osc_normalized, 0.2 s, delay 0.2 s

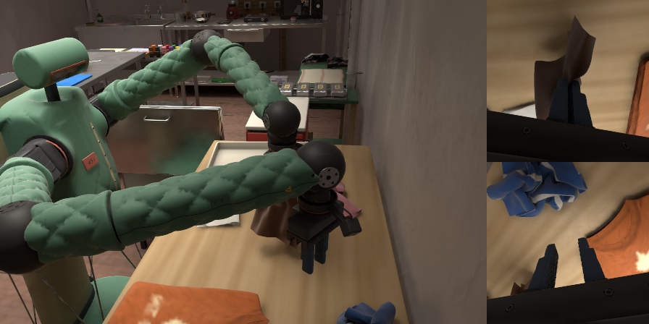R 858 -568 222, 0 0 -100, -65 -76 0, 28. L 794 -281 197, 0 -1 -100, -43 -90 1, 3. Base. Camera 799 -1165 746, -10 88 -46, 99 9 -4

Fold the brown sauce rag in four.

[0.000, 0.000, 0.000, 0.000, 0.000, 0.000, 0.48, 0.008, -0.019, -0.010, 0.001, 0.002, -0.126, 1.00, 0.000, 0.000, 0.000]
